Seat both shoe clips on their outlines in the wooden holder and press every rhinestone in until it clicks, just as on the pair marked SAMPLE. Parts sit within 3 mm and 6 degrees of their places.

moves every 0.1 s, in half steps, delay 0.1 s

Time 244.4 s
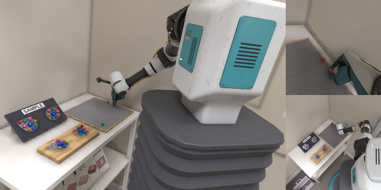C523 R478641542500600500513500599003t515534623i516560625m507544570r490540562l479539556e540547497

Ri501492498m500500497r500500497l500500498
Rt500509498m500500497r500501497l500500498
hold
R499490498t501510497i501491497m500500497r500501498l500501498
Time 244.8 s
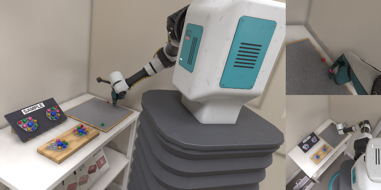C523 R478641542499600500513500599003t515534623i516560625m507544567r490540559l479540554e540547497

R499482498
R496472491500496500500
R494468481500492500500m500501498r499501499l500501499
R485474458499482498500
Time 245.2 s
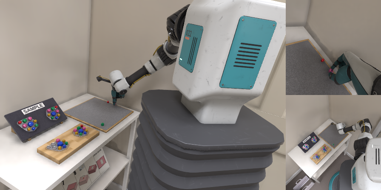C523 R478639542499600500512500599003t515534624i516560625m507544564r491541557l479541552e540543499

R475484436499470498500
R463492409500456500500r500502499
R454494389500440500500
R450496376500430500500
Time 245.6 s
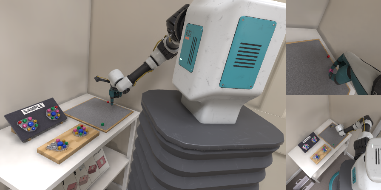C523 R473636530500600500493500600003t515534623i516560625m507545562r490542556l478542551e540538502

R448496372500422500500
R450498376500418500500
R450498380498416501500
R453492387498416501500
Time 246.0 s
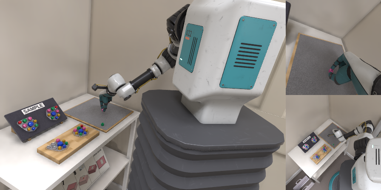C523 R464635506501600500444500583003t515534623i516560625m507545562r490543556l478542551e547547496

R456484393498416501500
R458480398498416501500
R460482402498416501500
R461486410498420501500
